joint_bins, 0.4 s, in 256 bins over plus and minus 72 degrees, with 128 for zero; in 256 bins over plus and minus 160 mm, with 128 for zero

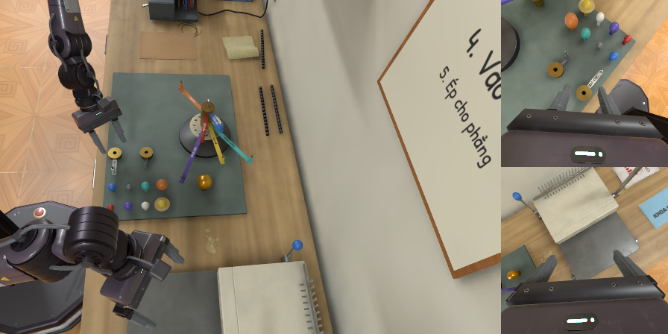R joints 20 6 -21 100 -1 -91 29, 596 -125 281, 48 -5 -88, -10 -99 1, 110. L joints 42 78 -112 116 6 -21 -121, 304 255 72, 41 -29 -87, -58 -82 0, 52. Torso joints 901. Base. Camera 672 -252 984, 3 52 -85, 96 22 16

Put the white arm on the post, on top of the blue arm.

128 128 128 128 128 128 128 255 123 118 127 115 134 131 129 121 128 128 128 128
